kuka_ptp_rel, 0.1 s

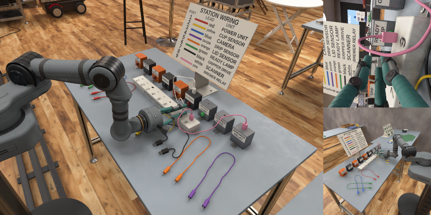R joints -28 75 78 106 -15 -104 -108, 700 -153 69, 99 0 -12, -8 -74 -67, 22. Torso joints 753. Base. Camera 178 -742 694, 45 64 -62, 82 -57 0

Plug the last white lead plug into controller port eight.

PTP_REL {A1 0.85, A2 -0.53, A3 0.50, A4 -0.64, A5 -1.23, A6 0.59, A7 0.26}
GRIP(0.1)
